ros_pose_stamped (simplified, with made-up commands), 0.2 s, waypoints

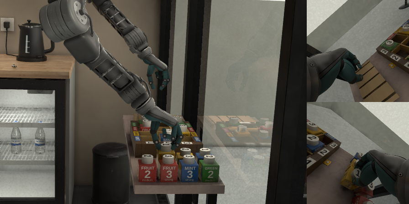R 326 -287 88, 9 0 -100, 100 -1 9, 27, tips 15 24 124, 24 66 125, 6 67 125, -10 40 61. L 355 290 165, 0 0 -100, -98 18 0, 20, tips 15 -29 124, 24 -64 125, 6 -64 125, -10 -40 66. Base. Camera 116 -1829 582, 10 97 -22, 99 -10 4
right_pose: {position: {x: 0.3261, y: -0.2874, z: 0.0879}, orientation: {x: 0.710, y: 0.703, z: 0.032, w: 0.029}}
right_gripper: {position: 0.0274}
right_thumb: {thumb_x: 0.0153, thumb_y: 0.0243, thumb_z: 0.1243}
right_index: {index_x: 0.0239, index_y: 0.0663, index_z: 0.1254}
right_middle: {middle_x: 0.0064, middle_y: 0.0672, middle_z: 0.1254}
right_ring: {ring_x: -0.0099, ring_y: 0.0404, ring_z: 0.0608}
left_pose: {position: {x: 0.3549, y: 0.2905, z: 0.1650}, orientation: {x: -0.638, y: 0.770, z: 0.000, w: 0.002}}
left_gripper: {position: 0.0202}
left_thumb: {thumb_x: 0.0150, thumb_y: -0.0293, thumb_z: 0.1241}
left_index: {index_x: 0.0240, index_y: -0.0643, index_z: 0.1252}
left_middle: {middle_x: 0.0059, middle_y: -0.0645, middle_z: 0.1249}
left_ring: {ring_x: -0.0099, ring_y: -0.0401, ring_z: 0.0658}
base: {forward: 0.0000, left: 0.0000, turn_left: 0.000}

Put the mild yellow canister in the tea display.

right_pose: {position: {x: 0.3269, y: -0.2881, z: 0.1329}, orientation: {x: 0.710, y: 0.703, z: 0.032, w: 0.030}}
right_gripper: {position: 0.0129}
right_thumb: {thumb_x: 0.0162, thumb_y: 0.0368, thumb_z: 0.1212}
right_index: {index_x: 0.0228, index_y: 0.0589, index_z: 0.1236}
right_middle: {middle_x: 0.0063, middle_y: 0.0598, middle_z: 0.1233}
right_ring: {ring_x: -0.0099, ring_y: 0.0404, ring_z: 0.0587}
left_pose: {position: {x: 0.3550, y: 0.2899, z: 0.1650}, orientation: {x: -0.638, y: 0.770, z: 0.000, w: 0.002}}
left_gripper: {position: 0.0205}
left_thumb: {thumb_x: 0.0150, thumb_y: -0.0294, thumb_z: 0.1241}
left_middle: {middle_x: 0.0054, middle_y: -0.0646, middle_z: 0.1249}
left_ring: {ring_x: -0.0099, ring_y: -0.0401, ring_z: 0.0659}
base: {forward: 0.0000, left: 0.0001, turn_left: 0.000}
